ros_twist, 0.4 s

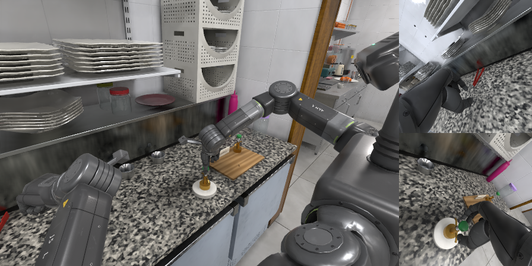R 511 -74 962, 0 0 -100, 66 -75 0, 37, tips 15 21 124, 24 73 126, 6 73 125, -10 40 66, -21 40 59. L 499 450 1098, 31 15 -94, -85 -39 -34, 9, tips 15 -29 124, 15 -64 125, 6 -44 74, -10 -40 66, -21 -39 60. Base. Camera 26 468 1471, 63 -64 -43, -70 -71 4

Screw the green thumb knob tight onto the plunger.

right_twist: {linear: {x: 0.003, y: -0.003, z: 0.000}, angular: {x: 0.00, y: 0.00, z: 0.00}}
right_gripper: {position: 0.029}
right_thumb: {thumb_x: 0.000, thumb_y: 0.011, thumb_z: -0.001}
right_index: {index_x: 0.000, index_y: -0.013, index_z: 0.000}
right_middle: {middle_x: 0.000, middle_y: -0.012, middle_z: 0.000}
right_ring: {ring_x: 0.000, ring_y: 0.000, ring_z: 0.000}
right_little: {little_x: -0.001, little_y: -0.003, little_z: 0.002}
left_twist: {linear: {x: 0.000, y: 0.002, z: -0.001}, angular: {x: 0.00, y: 0.00, z: 0.00}}
left_gripper: {position: 0.010}
left_thumb: {thumb_x: 0.000, thumb_y: 0.000, thumb_z: 0.000}
left_index: {index_x: 0.000, index_y: 0.000, index_z: 0.000}
left_middle: {middle_x: 0.000, middle_y: 0.000, middle_z: 0.000}
left_ring: {ring_x: 0.000, ring_y: 0.000, ring_z: 0.000}
left_little: {little_x: 0.000, little_y: 0.000, little_z: 0.000}
cmd_vel: {linear: {x: 0.000, y: 0.000}, angular: {z: 0.000}}
